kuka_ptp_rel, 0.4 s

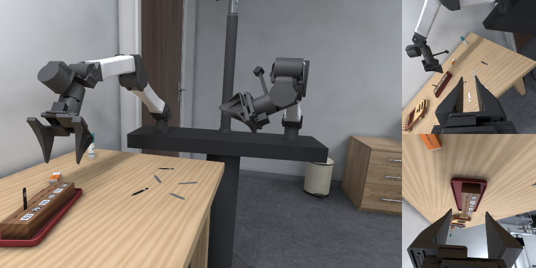R joints -11 57 44 41 77 -16, 665 -393 98, 64 11 -76, -17 99 0, 74. L joints 16 58 34 81 28 60, 480 6 229, -19 -87 -46, -72 44 -54, 27. Camera 1253 27 315, -97 -11 -21, -12 99 4

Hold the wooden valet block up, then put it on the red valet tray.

R: PTP_REL {A1 -0.65, A2 -5.57, A3 4.12, A4 1.81, A5 -0.36, A6 -0.54}
